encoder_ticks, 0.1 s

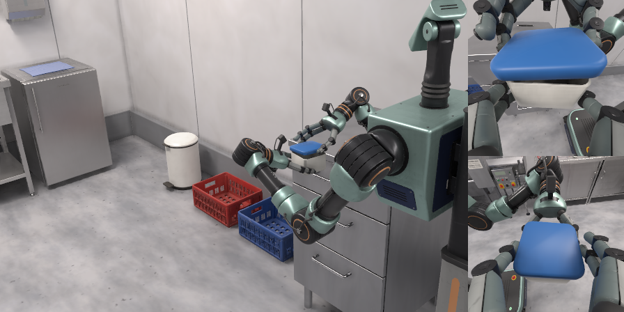R joints 28 0 111 -115 108 -133, 501 -35 147, 9 86 -50, 99 -11 0, 95, tips 0 -49 149, 12 67 147, -12 59 148. L joints 30 -5 89 -113 111 -157, 511 -1 80, -17 -89 -43, -98 18 0, 84, tips 0 52 145, 12 -49 146, -12 -49 146. Torso joints 667. Camera -590 1101 809, 74 -55 -40, -62 -79 -6
2366,2045,3312,738,3281,531,95,0,-49,149,12,67,147,-12,59,148,2392,1992,3062,757,3308,265,84,0,52,145,12,-49,146,-12,-49,146,667

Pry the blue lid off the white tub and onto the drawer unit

2364,2043,3349,726,3281,513,80,0,-27,147,12,67,146,-12,30,149,2392,1992,3061,757,3308,264,69,0,28,143,12,-28,145,-12,-29,146,667
